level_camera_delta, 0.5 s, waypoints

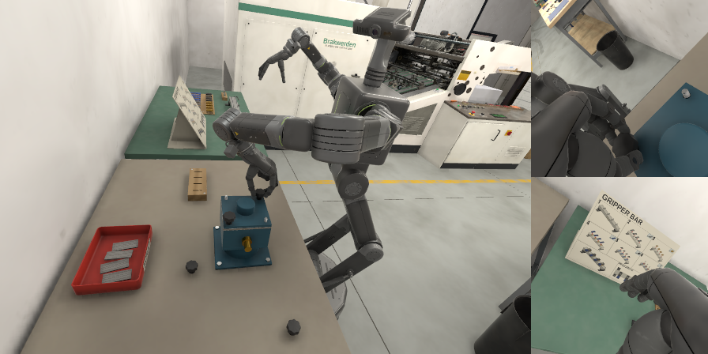R 70 276 1330, 0 100 0, -100 0 2, 96, tips 15 -12 123, 21 106 124, 4 106 125, -13 107 122, -28 104 102. L 43 461 631, 1 100 -1, -100 1 3, 20, tips 26 -30 124, 24 -67 126, 5 -62 124, -10 -43 56, -22 -42 51. Base. Camera 641, 7 54 84, 99 -13 0

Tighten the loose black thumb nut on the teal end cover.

R500500500500500500500 L501500498500469500502t500501500i500499500m500498500r500500500l500500500
